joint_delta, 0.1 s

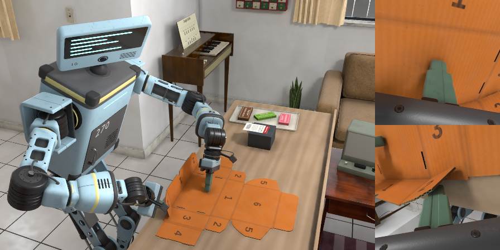R joints 107 66 -108 115 107 -36 35, 442 -204 47, 14 64 -75, 3 -76 -65, 0. L joints 90 18 -78 78 81 -69 56, 544 -10 16, 2 -43 -90, 0 -90 43, 0. Torso joints 445. Base. Camera 942 -1133 935, -35 81 -47, 92 38 -2

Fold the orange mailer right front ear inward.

R505447522451516486511501 L496497497495501500497501 B500500500
